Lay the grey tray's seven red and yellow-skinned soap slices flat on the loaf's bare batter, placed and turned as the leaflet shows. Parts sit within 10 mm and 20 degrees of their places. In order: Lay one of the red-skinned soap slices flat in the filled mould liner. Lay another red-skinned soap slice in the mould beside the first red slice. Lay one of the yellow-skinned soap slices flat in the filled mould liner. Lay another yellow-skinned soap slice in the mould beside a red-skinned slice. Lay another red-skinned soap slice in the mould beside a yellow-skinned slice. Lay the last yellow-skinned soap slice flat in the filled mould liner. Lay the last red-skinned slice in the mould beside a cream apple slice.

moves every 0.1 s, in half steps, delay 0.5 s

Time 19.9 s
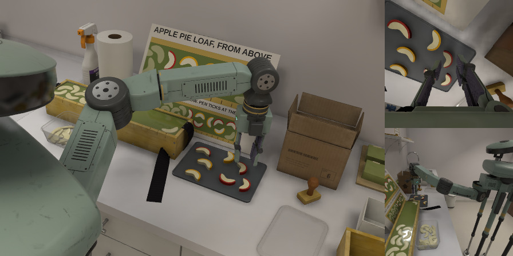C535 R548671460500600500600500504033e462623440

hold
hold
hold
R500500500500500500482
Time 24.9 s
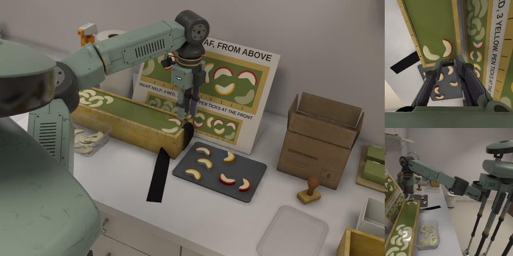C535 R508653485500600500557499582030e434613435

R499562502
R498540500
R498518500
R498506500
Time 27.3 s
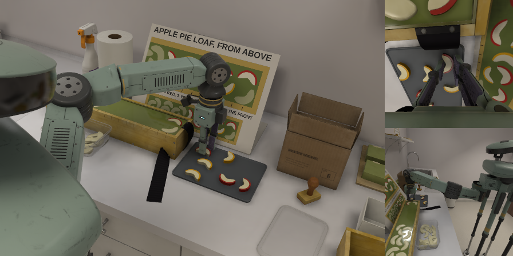C535 R522677478500600500549500587020e440622440

R500456500
R500462500e506492499
R500474500e504496499
hold
R500496500
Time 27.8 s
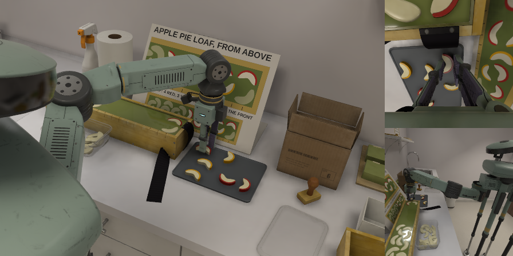C535 R522675478500600500549500587020e440621439

hold
hold
R500484500
R500462500502496500500
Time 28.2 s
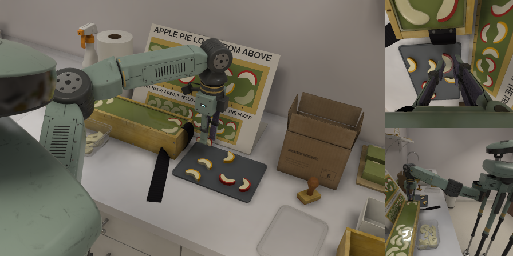C535 R522668478500600500549500587020e441618439

R500430500502488500500
R491416504500478502500
R449434525500468502500
R400472547500462500500
R369498563498460500500
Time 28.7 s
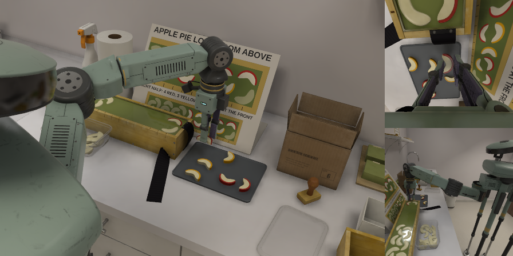C535 R522665478500600500548500587020e441618438

R369504563498462500500
R390512554500468502500
R408522543502476501500
R443532527500486502500
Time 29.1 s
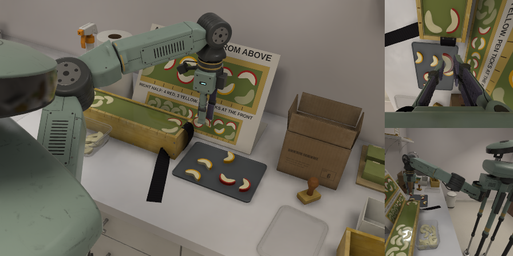C535 R516652481500600501533499595020e442610435

R476534512
R497528503
R500516500500500500510
R500508500500500500508
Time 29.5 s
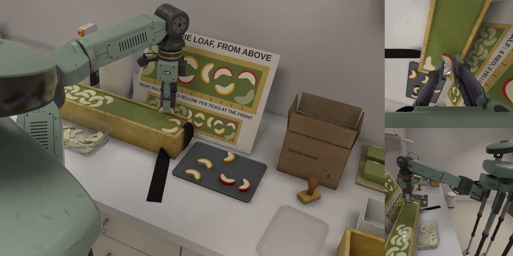C535 R490653493500600500508500600020e428611432

hold
hold
hold
hold
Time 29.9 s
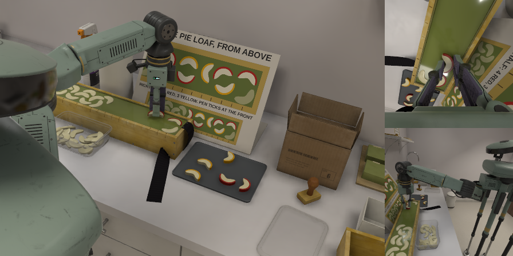C535 R485659495499600500504500600020e423613432

R501484498
R507470494500502500500
R532464478500510498500
R560468458500520498504
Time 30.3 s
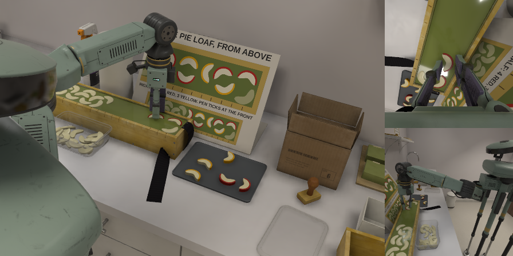C535 R485660495499600500504500600028e423614432

R586480438500532500500
R601490424500544500500e537496509
R609496417500550500500e544502512
R603504417500548500500e547504513
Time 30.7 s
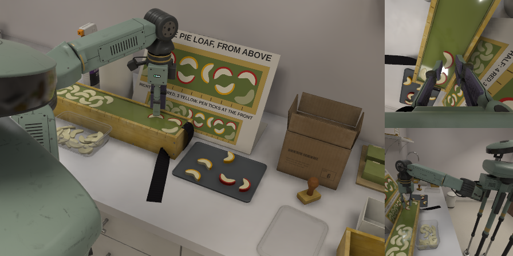C535 R486656495499600500505500600028e423612432

R589522418500548498500
R570544425498546499500
R541566451498538499500
R519576477498526499500
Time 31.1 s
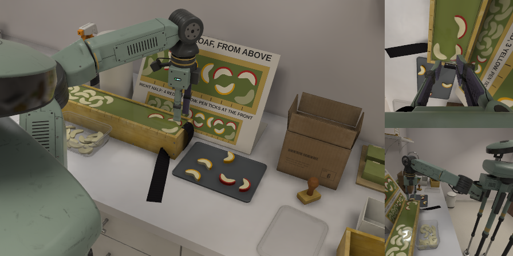C535 R504652481500600500530500595032e429610432

R502566493500514498500
R500542498
R500520500
hold
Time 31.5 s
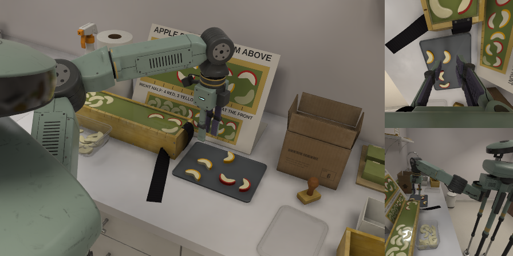C535 R522658465500600500560500580032e437612435

hold
R498500500
hold
hold
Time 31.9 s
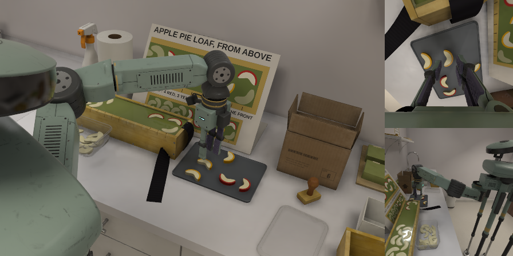C535 R523670463501600500567500574032e436618438

R500512502
R500524502500500502500
R498530500
R498528500
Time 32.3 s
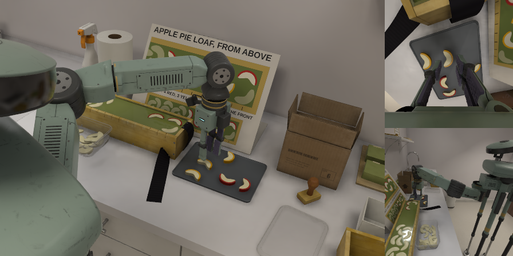C535 R523670464501600500567499575032e436618438

R499520502
R500514502
hold
hold
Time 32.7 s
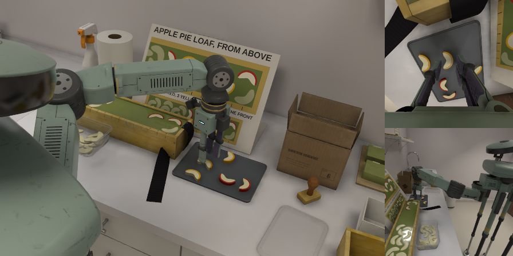C535 R523673464500600500567500575032e436619438

hold
R500500500500500500483
hold
hold
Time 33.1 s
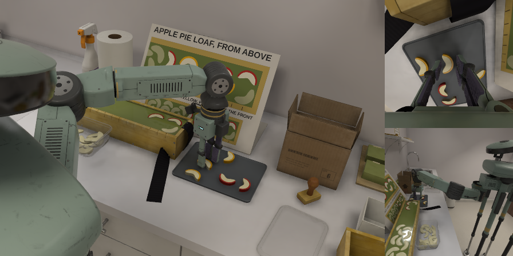C535 R523677464500600500567500575032e436621439

hold
hold
hold
R500494500
R500486500
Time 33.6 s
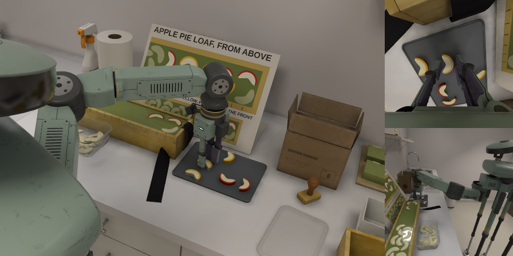C535 R523677464500600500567500575027e436621439

R500472500
R500460500
R500458500
R500468500
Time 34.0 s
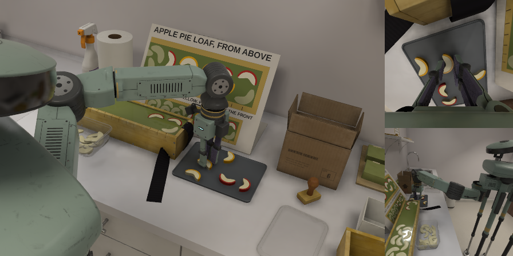C535 R523677464500600500567500575020e436621439

R500480500
hold
hold
hold
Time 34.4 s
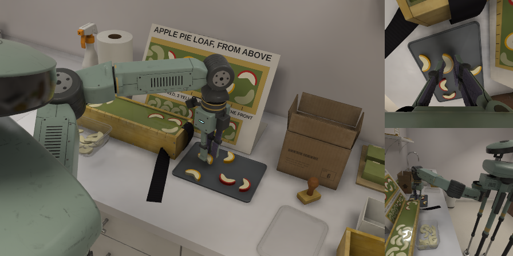C535 R523671464500600500567500575020e436618438

hold
R500486500
R496466501
R485440508500496500500
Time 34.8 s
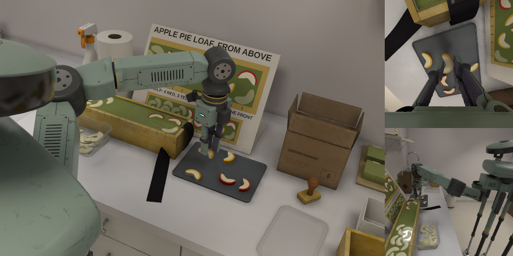C535 R523667464500600500567500574020e437616437

R470428520498492500500
R438440542498488500500
R408462562500486500500e450496488
R391484576500484500500
R388496581500482500500
R387500584500482502500
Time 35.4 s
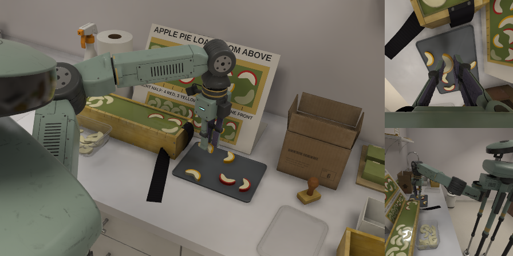C535 R521661465500600500566500575020e437613436

R387502584500484502500
R393504582500484502500
R395508582502484501500
R409514572502488501500
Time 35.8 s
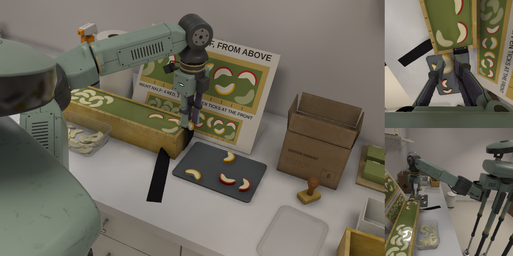C535 R505652476501600500559500581020e428612433

R429524555502492500500
R463530532
R487532514
R499524502500500502500
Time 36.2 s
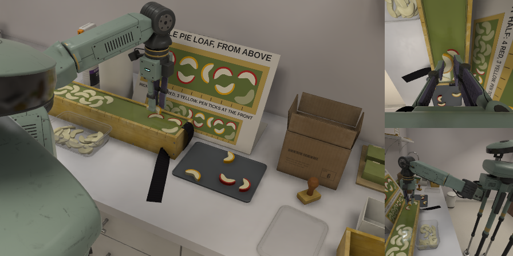C535 R482652493500600499548501588020e420614431

R500516500500500502510
R502508500500500500508
hold
hold
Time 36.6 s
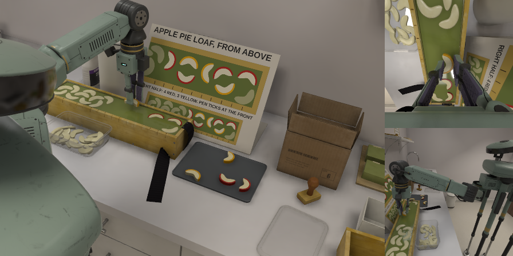C535 R467656505501600499542500591020e418617432

hold
hold
R502484500
R509470496500502500500
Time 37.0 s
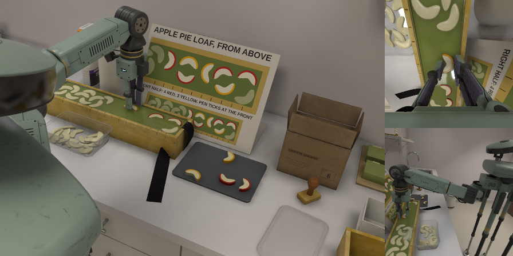C535 R466660505500600500542500591027e417618432

R539466482500512500500
R572472466500526500503
R598482455500546500500
R611490448500562500504
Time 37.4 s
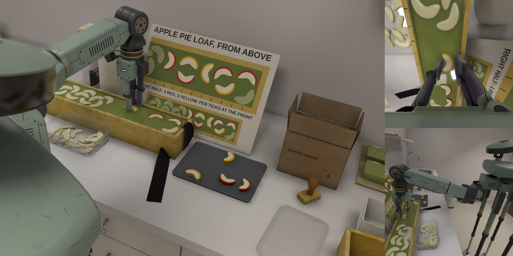C535 R466660505500600500542500591028e417619432

R618494444500572500500
R618498444500574500500
R619498446500574500500
R617502446500574500500
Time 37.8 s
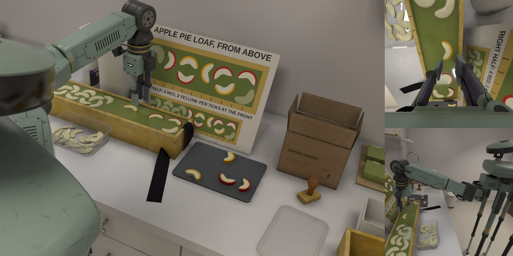C535 R474654501500600500550500587029e420616432

R616506445500574498500e570516518
R614514445500572498500
R609528448500572500500
R603542452500570500500
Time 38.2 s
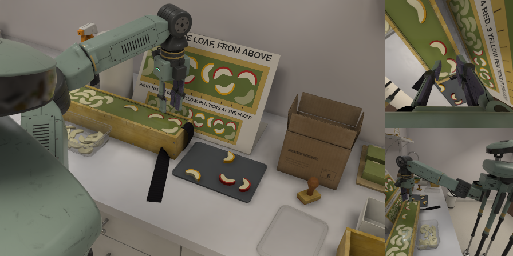C535 R498652490500600500585500553033e430615435

R582560463500554498500
R552566477500534498500
R526558487500518498500
R509540496
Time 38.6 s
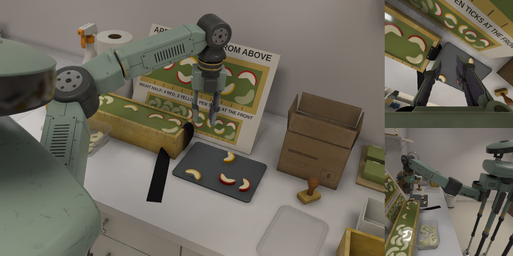C535 R522654479500600500600500503033e445617439

R502522500
hold
hold
hold
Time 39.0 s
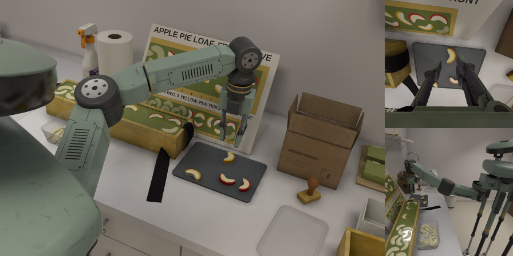C535 R539665471499600500593500464033e457623441

R500510500
R500522500
R498530500
R498528500
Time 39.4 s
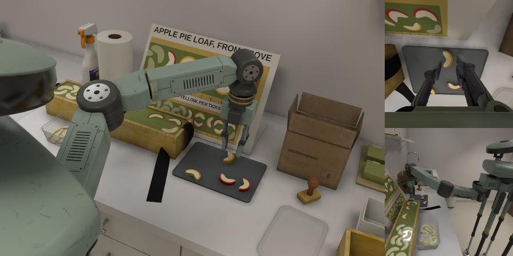C535 R540670471500600500592500461033e456626441

R500520500
R500512500
R500506500
hold
hold
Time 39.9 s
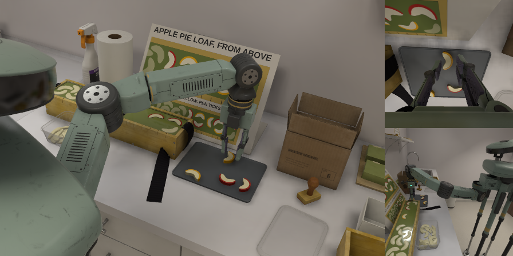C535 R540674471500600500592500462033e456628442

R500500500500500500483
hold
hold
hold
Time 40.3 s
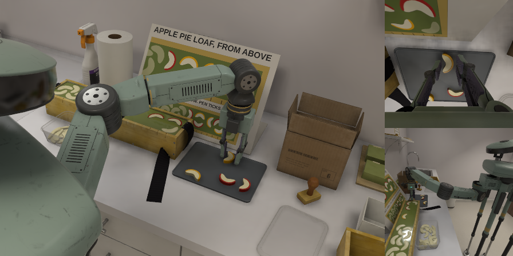C535 R540677471500600500592500462033e455629442

hold
hold
R500496500
R500486500
